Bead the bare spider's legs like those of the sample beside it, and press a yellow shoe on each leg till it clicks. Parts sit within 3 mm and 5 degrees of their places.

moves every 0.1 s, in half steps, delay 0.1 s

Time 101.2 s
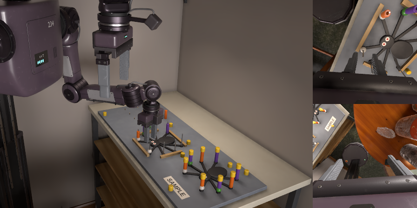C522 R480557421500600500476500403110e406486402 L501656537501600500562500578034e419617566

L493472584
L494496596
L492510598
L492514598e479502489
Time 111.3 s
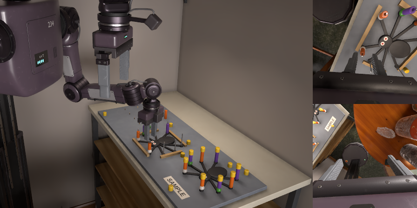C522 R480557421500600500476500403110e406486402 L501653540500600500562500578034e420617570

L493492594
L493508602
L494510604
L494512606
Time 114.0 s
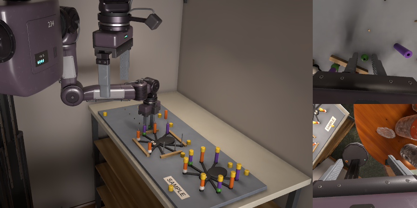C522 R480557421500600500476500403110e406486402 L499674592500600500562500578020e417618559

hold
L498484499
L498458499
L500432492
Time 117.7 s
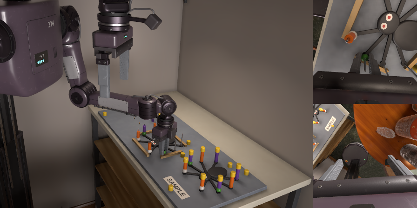C522 R480557421500600500476500403110e406486402 L515671533500600500562500578017e430616553

hold
hold
hold
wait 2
L499494502
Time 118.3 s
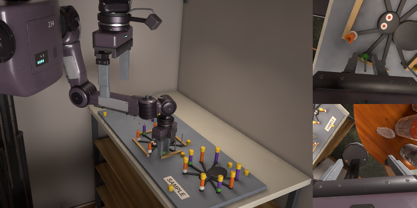C522 R480557421500600500476500403110e406486402 L515671533500600500562500578034e430616553

L499470502
L499442502
L498422511
L495416524
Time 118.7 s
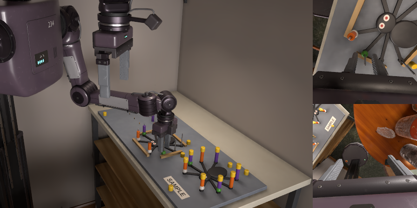C522 R480557421500600500476500403110e406486402 L515663534500600500562500578034e432616559

L493432549
L491456574
L489482593
L488500599
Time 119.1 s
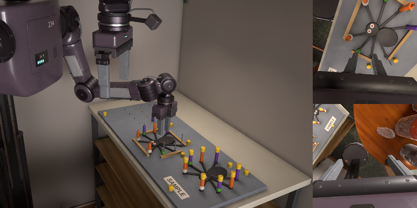C522 R480557421500600500476500403110e406486402 L514650546500600500562500578034e431615567

L489510601
L489512601
L489512601e485502497
L489512601
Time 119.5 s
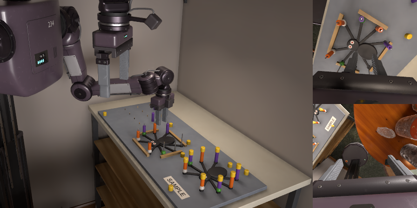C522 R480557421500600500476500403110e406485402 L512652568500600500562500578034e426616569

L491510601
L491510601
L491510601
L489510601
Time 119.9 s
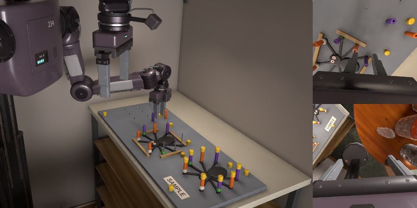C522 R480557421500600500476500403110e406485402 L511655588500600500562501578034e426616569

L488510599
L488510599
L490510599
L489510601
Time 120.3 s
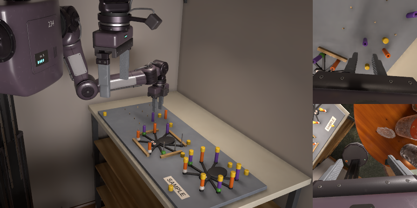C522 R480557422500600500476500403110e406485402 L509657610500600500562501578034e430615571

L489508601
L491508601
L491512591
L489514577
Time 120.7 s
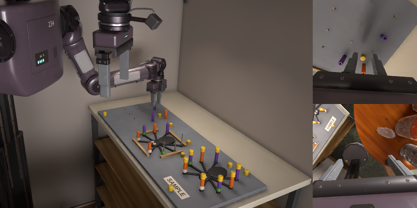C522 R480557422500600500476500403110e406485402 L507660635500600500562501578034e439610579

L493516557
L496516536
L495510515
hold
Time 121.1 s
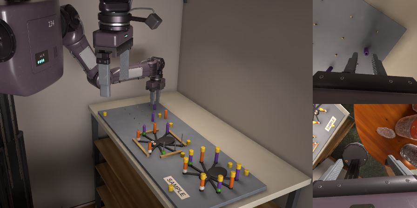C522 R480557422500600500476500403110e406485402 L506665646500600500562501578034e443607582

hold
hold
hold
hold
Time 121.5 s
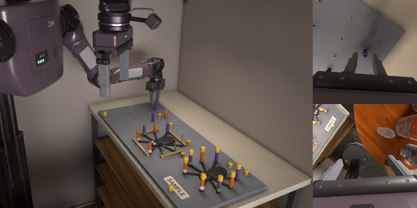C522 R480557422500600500476500403110e406485402 L506665646500600500562500578034e443607582

hold
L497496497
hold
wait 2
L500518500
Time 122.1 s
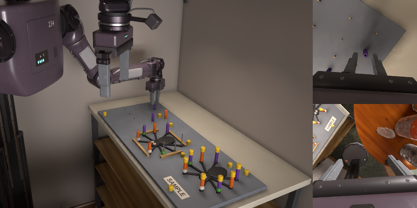C522 R480557422500600500476500403110e406485402 L505664646500600500562500578034e443607582

L500536500
L500532498
L500518498
L498506499
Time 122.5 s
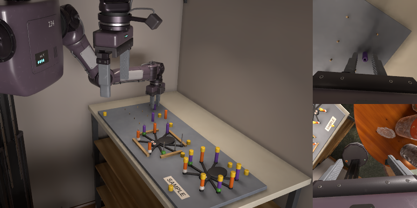C522 R480557422500600500476500403110e406485402 L506671646500600500562500578034e444607582

hold
L498498499
hold
L498498499500500500466
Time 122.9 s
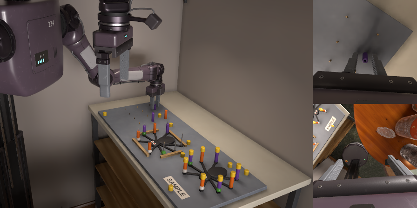C522 R480557422500600500476500403110e406485402 L506672646500600500562500578034e444607582

hold
hold
hold
hold
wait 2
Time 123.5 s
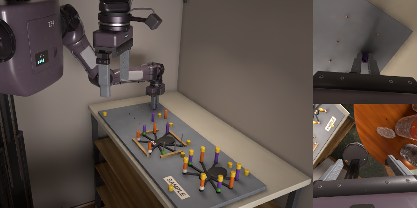C522 R480557422500600500476500403110e406485402 L506672646500600500562500578012e444607582

hold
L498492499
L498470499
L498446492
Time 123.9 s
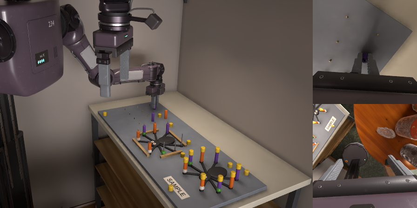C522 R480557422500600500476500403110e406485402 L506671646500600500562500578012e444607582

L500450467
L502468438
L506480412
L507484398
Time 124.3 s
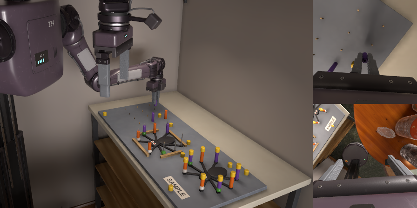C522 R480557422500600500476500403110e406485402 L507662637500600500562500578012e440609579

L508488393
L508488393
L508488393
L508488393
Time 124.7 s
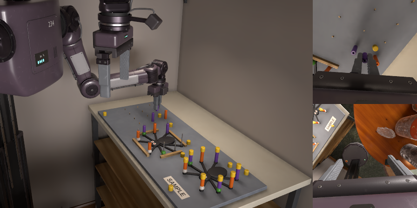C522 R480557422500600500476500403110e406485402 L509659614500600500562500578012e433614572

L508488393e477510479
L506488394e481508482
L508486393e489504490
L508486395e497500495
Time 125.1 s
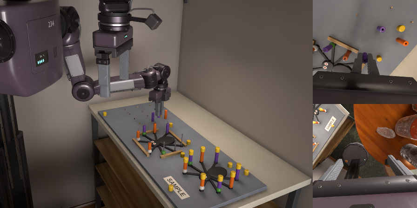C522 R480557421500600500476500403110e406486402 L511656587500600501562500578012e426616568

L509488397e503500495
L508488395e509500494
L508486395e515498492
L508486395e520496491
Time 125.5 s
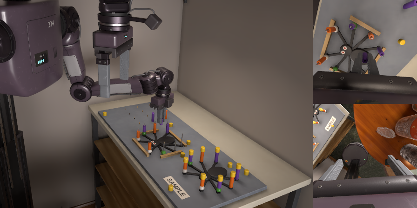C522 R480557421500600500476500403110e406485402 L513654564500600501562500578012e427616568

L508488395
L509488397
L506488404
L505492417
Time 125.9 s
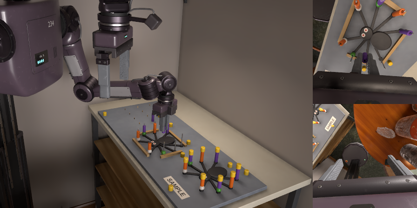C522 R480557421500600500476500403110e406485402 L515651542499600501562500578012e433615565

L504502439
L502512467
L499510486
L497506497500500498500
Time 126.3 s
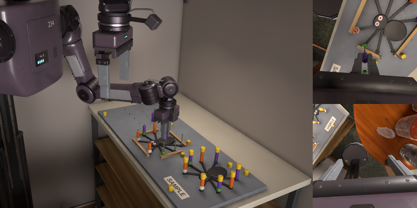C522 R480557421500600500476500403110e406485402 L516653533499600500562500578012e435615562

hold
hold
hold
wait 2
L499500504
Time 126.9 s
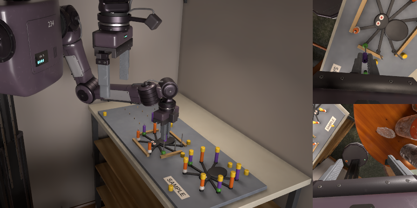C522 R480557421500600500476500403110e406485402 L516653532500600500562500578012e435615561

hold
hold
hold
L497502503
L495508503
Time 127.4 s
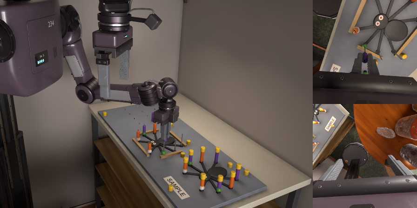C522 R480557421500600500476500403110e406485402 L516653533500600500562500578012e435615561

L493512506
L493512506
L497514503
L498520500
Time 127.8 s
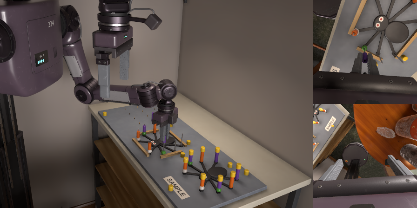C522 R480557421500600500476500403110e406485402 L515656534500600500562500578012e433615560

L500530500
L500538500
L498534500
L498524500
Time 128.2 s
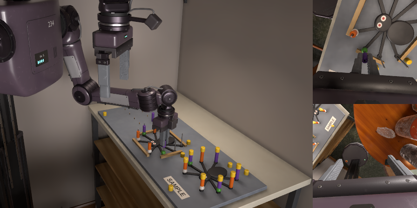C522 R480557421500600500476500403110e406485402 L515662534500600500562500578012e432616558

L498512500
hold
hold
hold
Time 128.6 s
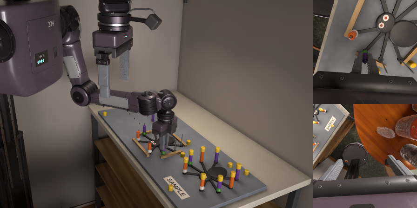C522 R480557421500600500476500403110e406485402 L515666533500600500562500578012e431616556

hold
L498498500500500500522
hold
hold
L499498502
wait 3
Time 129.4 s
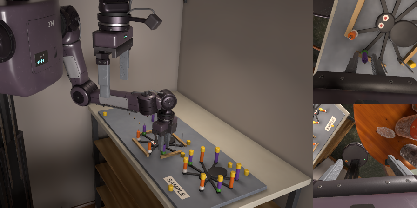C522 R480557421500600500476500403110e406485402 L515666533500600500562500578034e431616556

hold
L498484500
L498456500
L499440513
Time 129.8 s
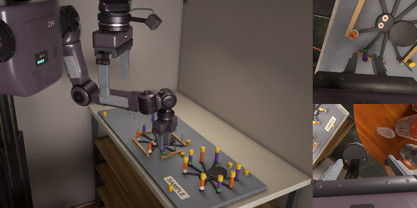C522 R480557421500600500476500403110e406485402 L515661533500600500562500578034e432616558

L500446533
L502464561
L502486588
L503502600
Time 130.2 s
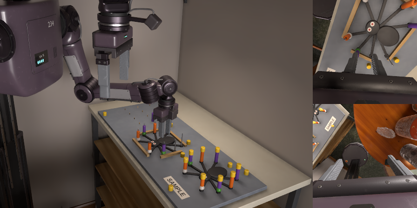C522 R480557421500600500476500403110e406485402 L516654546500600500562500578034e432615564

L502506604
L502506606
L504504604
L503504602
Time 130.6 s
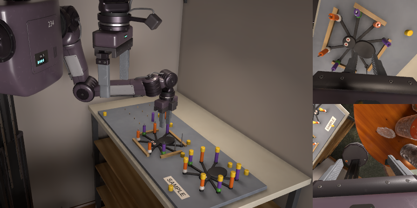C522 R480557421500600500476500403110e406485402 L517655566500600500562500578034e430615566

L504504604
L504502604
L504502604
L504504604
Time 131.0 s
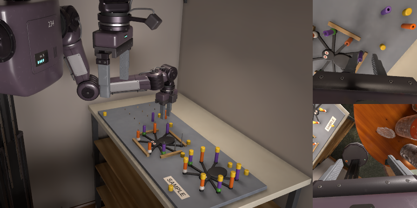C522 R480557421500600500476500403110e406485402 L518656588500600500562500578034e433615568

L504504604
L503504598
L502504588
L502508571
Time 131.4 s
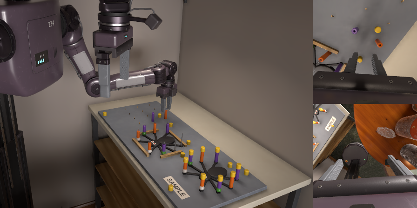C522 R480557422500600500476500403110e406485402 L519657611500600500562500578034e439612571

L501516547
L497516523
L498506509
hold
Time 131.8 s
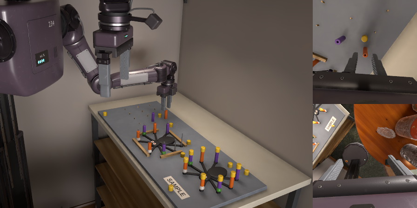C522 R480557422500600500476500403110e406485402 L520661620500600500562500578034e444610574

hold
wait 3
L497498497
hold
hold
